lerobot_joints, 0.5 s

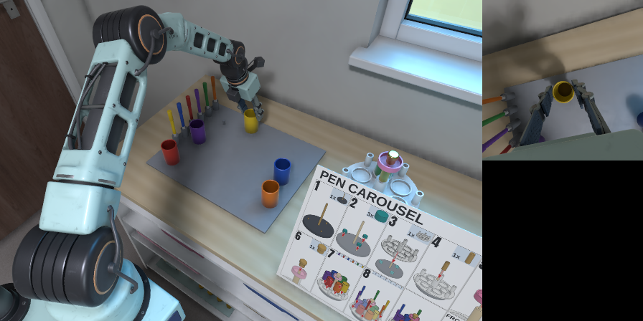R joints -26 59 -19 72 17 32 6, 718 162 84, 35 -1 -94, 0 -100 1, 47. Torso joints 340. Base. Camera -7 -331 822, 53 40 -74, 57 -82 -4
{"j1.pos": -26.4, "j2.pos": 58.7, "j3.pos": -19.0, "j4.pos": 72.0, "j5.pos": 17.4, "j6.pos": 32.5, "j7.pos": 5.6, "grip.pos": 34, "t1.pos": 339.6, "forward.pos": 0.0, "left.pos": 0.0, "turn_left.pos": 0.0}

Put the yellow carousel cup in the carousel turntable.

{"j1.pos": -28.7, "j2.pos": 51.6, "j3.pos": -22.6, "j4.pos": 71.2, "j5.pos": 15.6, "j6.pos": 41.0, "j7.pos": 10.2, "grip.pos": 31, "t1.pos": 339.6, "forward.pos": 0.0, "left.pos": 0.0, "turn_left.pos": 0.0}
